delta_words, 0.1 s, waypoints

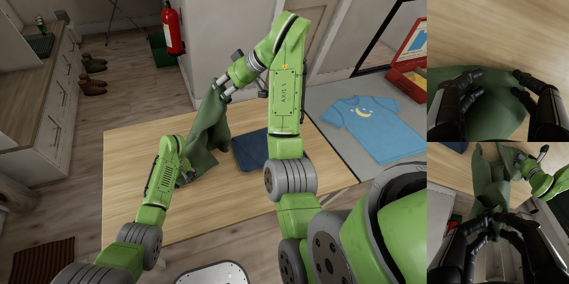R 26 415 504, -52 80 30, -62 -11 -78, 0, tips 19 -12 146, 18 0 139, -18 8 144, -18 -8 144. L -137 813 391, 0 100 0, -83 1 -56, 49, tips 18 33 147, 18 -33 147, -18 -33 146, -18 33 147. Base. Camera 1651, 0 81 59, 100 0 0

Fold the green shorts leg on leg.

R left 1 tipaway 0t499532479i500470479m500459468r500539471 L left 1 down 4 tipaway 0 open 1t500500500m500500500r500500500 B500500500
